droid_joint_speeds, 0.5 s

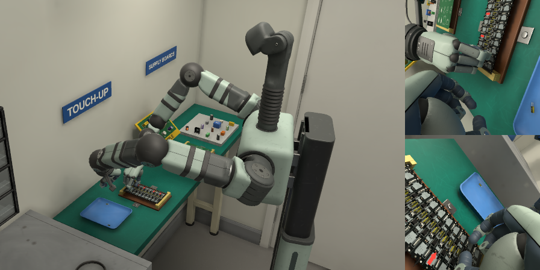R joints 117 8 12 96 -27 -10 -71, 502 -44 24, 3 10 -99, 26 96 10, 5, tips 14 26 91, 15 52 92, 5 36 62, -8 34 55. L joints 113 14 36 77 -2 -34 -120, 578 26 77, 39 -10 -91, 39 92 6, 4, tips 14 -27 91, 15 -52 92, 5 -36 62, -8 -34 55. Torso joints 689. Base. Camera 89 1257 1049, 11 -86 -49, -98 -18 8

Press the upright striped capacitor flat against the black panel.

[-0.02, -0.01, 0.01, -0.01, 0.00, 0.01, 0.00, 0.95, 0.002, 0.003, 0.000, 0.000, 0.000, 0.000, 0.000, 0.000, 0.000, 0.000, 0.000, 0.000, 0.00, 0.00, 0.00, 0.00, 0.00, 0.00, 0.00, 0.95, 0.000, 0.000, 0.000, 0.000, 0.000, 0.000, 0.000, 0.000, 0.000, 0.000, 0.000, 0.000, 0.000, 0.000, 0.000, 0.000]
